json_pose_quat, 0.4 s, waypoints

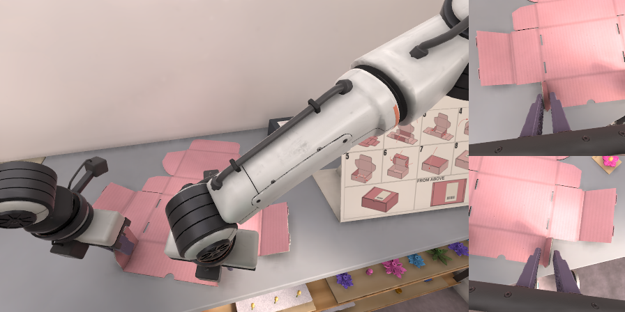R 347 14 51, 25 -4 -97, -18 -98 0, 28. L 387 225 51, 23 -5 -97, -18 -98 0, 15. Base. Camera 154 -4 499, 76 -3 -65, -4 -100 0
{"right": {"position": [0.347, 0.014, 0.051], "rotation": [0.010, 0.988, -0.088, 0.126], "gripper": 0.028}, "left": {"position": [0.387, 0.225, 0.051], "rotation": [0.013, 0.989, -0.089, 0.119], "gripper": 0.015}, "base": [0.000, 0.000, 0.000]}

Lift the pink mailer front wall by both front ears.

{"right": {"gripper": 0.000}, "left": {"rotation": [0.013, 0.989, -0.090, 0.118], "gripper": 0.000}}
